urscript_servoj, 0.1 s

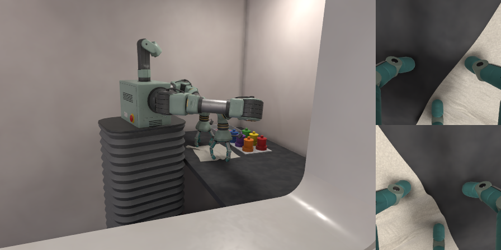R joints 89 50 -106 131 -132 101 31, 360 -238 898, -3 -10 -99, -94 -34 6, 77, tips 0 -49 147, 38 22 146, -40 24 147. L joints 93 12 -109 110 -121 93 31, 402 22 897, 1 10 -99, 77 -63 -6, 77, tips 0 47 146, 37 -22 147, -42 -26 146. Torso joints 388. Base. Camera -479 -1257 1396, 50 83 -24, 86 -52 1
servoj([1.5550, 0.8713, -1.8559, 2.2843, -2.3071, 1.7553, 0.5415]) # right
rq_move(117) # right
set_thumb([0.000, -0.049, 0.147]) # right
set_index([0.038, 0.022, 0.146]) # right
set_middle([-0.040, 0.024, 0.147]) # right
servoj([1.6257, 0.2064, -1.9023, 1.9189, -2.1113, 1.6164, 0.5405]) # left
rq_move(118) # left
set_thumb([0.000, 0.047, 0.146]) # left
set_index([0.037, -0.022, 0.147]) # left
set_middle([-0.042, -0.026, 0.146]) # left
set_torso([0.388])
set_base([0.000, 0.000, 0.0000])

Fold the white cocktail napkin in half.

servoj([1.5490, 0.8588, -1.8596, 2.2744, -2.3038, 1.7586, 0.5414]) # right
rq_move(146) # right
set_thumb([0.000, -0.044, 0.147]) # right
set_index([0.037, 0.021, 0.146]) # right
set_middle([-0.036, 0.021, 0.147]) # right
servoj([1.6225, 0.1961, -1.9066, 1.9117, -2.1160, 1.6177, 0.5440]) # left
rq_move(147) # left
set_thumb([0.000, 0.043, 0.146]) # left
set_index([0.037, -0.021, 0.147]) # left
set_middle([-0.039, -0.023, 0.146]) # left
set_base([0.000, 0.000, -0.0004])
